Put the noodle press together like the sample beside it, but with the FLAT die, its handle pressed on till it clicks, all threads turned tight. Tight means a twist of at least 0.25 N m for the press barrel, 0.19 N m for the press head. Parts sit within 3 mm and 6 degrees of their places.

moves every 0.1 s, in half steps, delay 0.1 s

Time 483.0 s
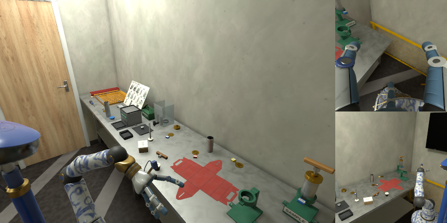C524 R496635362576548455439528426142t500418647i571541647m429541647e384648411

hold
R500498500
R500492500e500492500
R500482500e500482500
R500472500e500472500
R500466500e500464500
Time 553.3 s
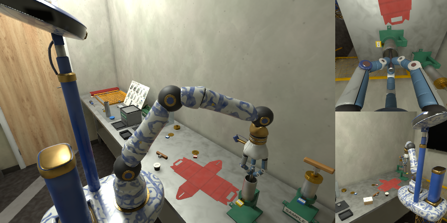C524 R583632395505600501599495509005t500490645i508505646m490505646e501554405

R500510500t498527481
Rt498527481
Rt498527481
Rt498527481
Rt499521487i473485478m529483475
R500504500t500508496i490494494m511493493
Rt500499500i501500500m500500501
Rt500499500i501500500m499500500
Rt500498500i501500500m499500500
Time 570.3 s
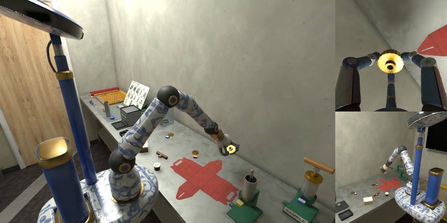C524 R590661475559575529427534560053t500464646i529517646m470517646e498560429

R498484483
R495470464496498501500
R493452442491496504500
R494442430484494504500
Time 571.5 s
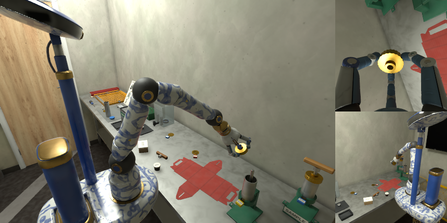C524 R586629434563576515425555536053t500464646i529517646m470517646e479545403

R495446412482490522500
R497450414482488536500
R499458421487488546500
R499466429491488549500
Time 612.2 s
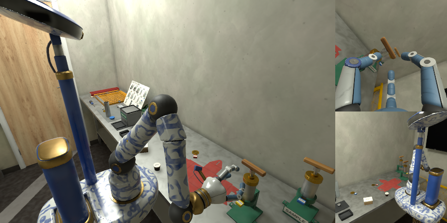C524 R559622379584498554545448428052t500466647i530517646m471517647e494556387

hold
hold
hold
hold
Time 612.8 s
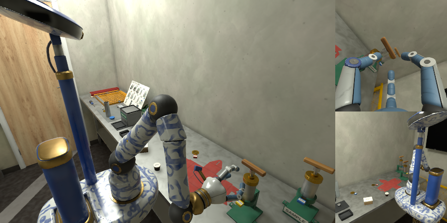C524 R559622379584498554545448428052t500466647i530517646m471517647e494556387

done
